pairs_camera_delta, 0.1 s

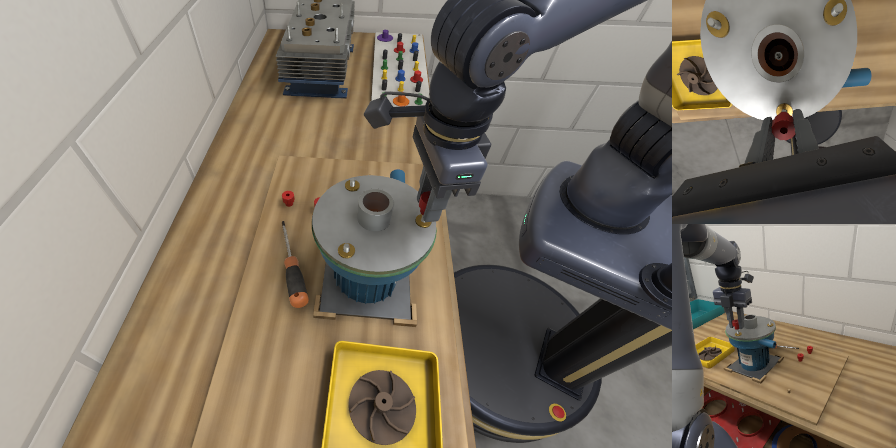R 129 -28 489, 0 62 78, -11 -78 62, 25. Base. Camera 596, 0 -62 -78

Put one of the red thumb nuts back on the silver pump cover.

position x=+0 y=+4 z=+4 grip=-25
